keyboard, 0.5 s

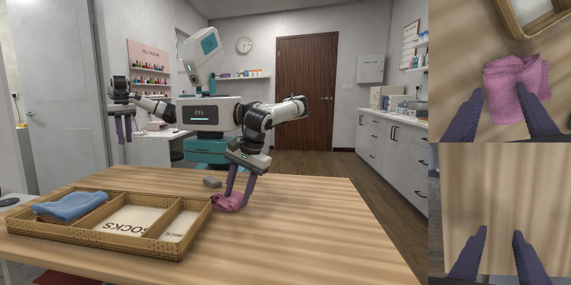R -411 194 1113, 0 100 0, -39 0 -92, 39. L 59 320 733, -23 95 18, -77 -30 57, 51. Base. Camera 1137, -1 19 98, 100 3 0

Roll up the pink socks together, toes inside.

L> a2 f15 w2 x23
